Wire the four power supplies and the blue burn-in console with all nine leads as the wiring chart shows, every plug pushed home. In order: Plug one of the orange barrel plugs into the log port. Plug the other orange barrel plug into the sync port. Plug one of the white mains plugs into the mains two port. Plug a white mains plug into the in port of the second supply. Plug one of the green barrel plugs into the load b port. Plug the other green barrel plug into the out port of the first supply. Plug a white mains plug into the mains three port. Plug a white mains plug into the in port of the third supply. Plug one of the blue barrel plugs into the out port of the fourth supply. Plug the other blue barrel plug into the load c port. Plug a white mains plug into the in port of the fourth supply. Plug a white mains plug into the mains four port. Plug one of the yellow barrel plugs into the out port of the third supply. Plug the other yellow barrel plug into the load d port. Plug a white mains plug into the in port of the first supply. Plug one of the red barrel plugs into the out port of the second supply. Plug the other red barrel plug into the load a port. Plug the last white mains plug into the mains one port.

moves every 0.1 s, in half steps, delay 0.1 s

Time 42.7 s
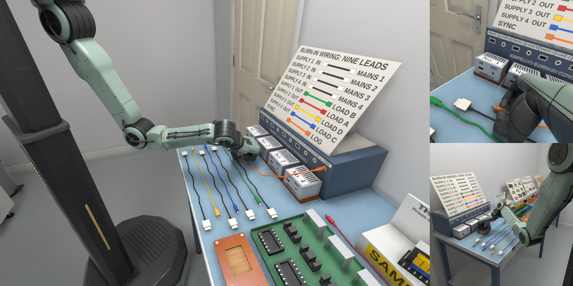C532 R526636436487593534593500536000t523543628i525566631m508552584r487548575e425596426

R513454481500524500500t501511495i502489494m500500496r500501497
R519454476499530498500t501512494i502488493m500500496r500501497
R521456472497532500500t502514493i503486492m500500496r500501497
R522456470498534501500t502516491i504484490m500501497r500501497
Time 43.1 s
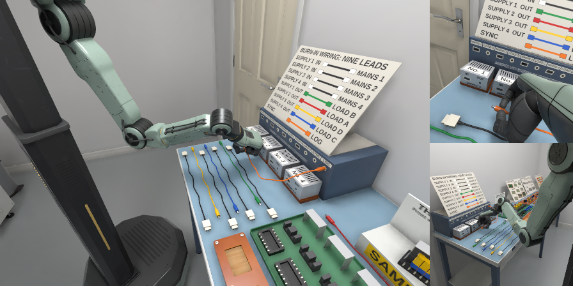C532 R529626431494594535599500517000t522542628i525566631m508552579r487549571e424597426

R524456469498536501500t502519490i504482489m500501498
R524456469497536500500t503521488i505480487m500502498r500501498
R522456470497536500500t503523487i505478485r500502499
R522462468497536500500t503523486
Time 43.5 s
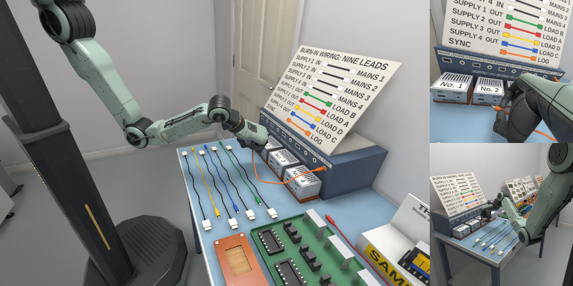C532 R535616424504594534599500489000t523543629i525565631m508554576r487551568e426596425

R524466464499536498500
R527470458499536498500
R529476454498536501500
R528480452498536501500
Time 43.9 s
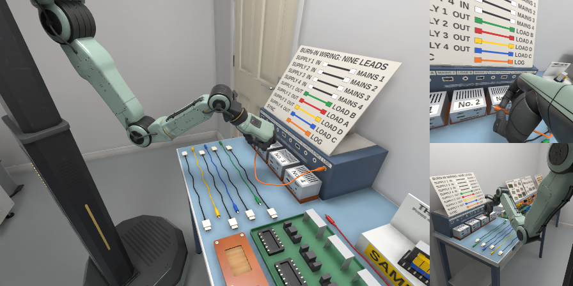C532 R541609415513594531592500462000t523543629i525565631m508554575r487552567e429594425

R528480452497536500500
R528480452496536501500
R531480453497536503500
R531482453498536501500
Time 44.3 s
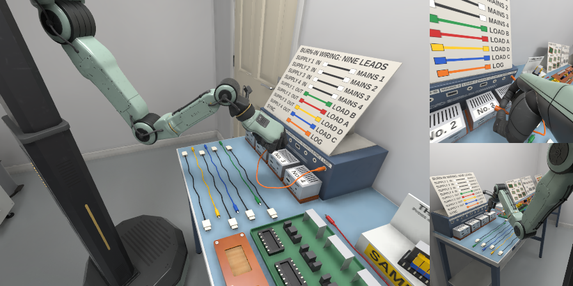C532 R548604404520595526578500438000t523543629i525565631m508554575r487552567e435591424

R529484454497536500500
R530490458497536500500
R533498461498536501500
R537506466498536501500
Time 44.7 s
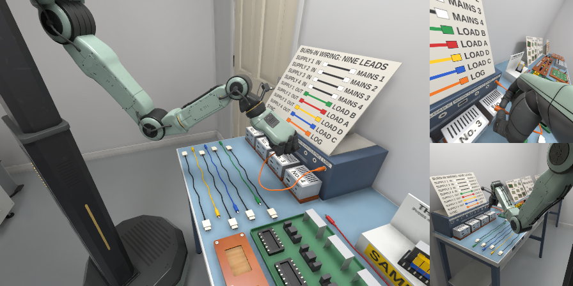C532 R555601394526595519558500418000t523543629i525565631m508554575r487552567e443586423

R541514470498534501500
R542520475497532503500
R540526482498528501500
R536530493497518500500
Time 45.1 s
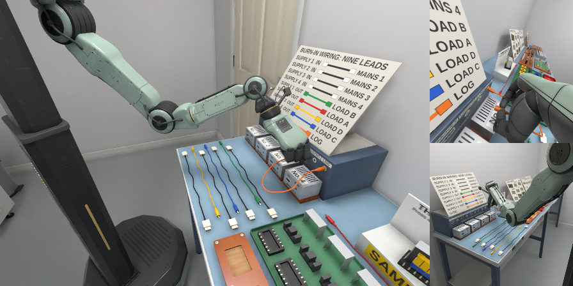C532 R564605387528595511535501406000t523543629i525565631m508554575r487552567e452579423

R530530501497510500500
R518518503
hold
Rt502521488i504480486
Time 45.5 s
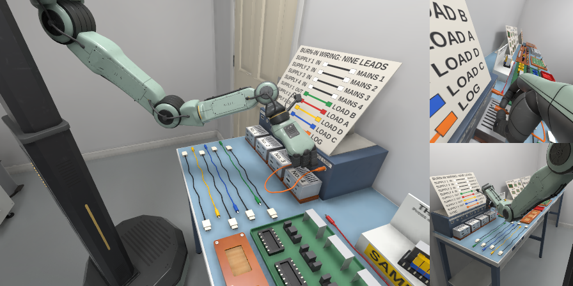C532 R570609386529595508528500404000t523543629i525565631m508554575r487552567e458574424

R497502500t502517491i504483489m500500499r500500499
Rt501513493i503487491m500501498r500501498
Rt501510495i502489494r500500499
Rm500500501
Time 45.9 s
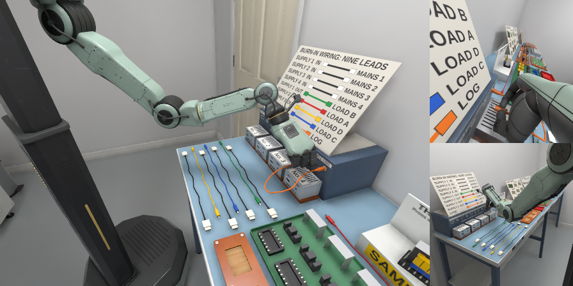C532 R570610386529595508529500404000t523543629i525566631m508555574r487553566e458575424

R507500502
R517504504500502503500
R520504504500504506500
R517500504
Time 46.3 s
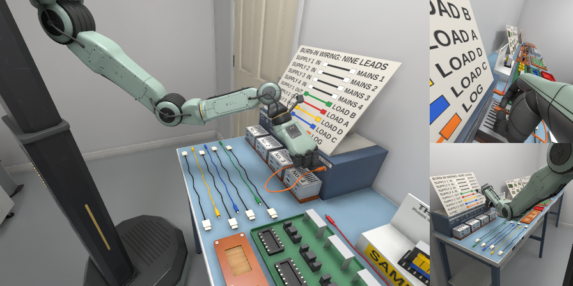C532 R572610387528596508528500404000t522542629i525565631m508555575r487552566e459573424

R511500504t501512494i503488493r500500501
R507498502
R505498503t501511494i500489493
R507498505i495491494
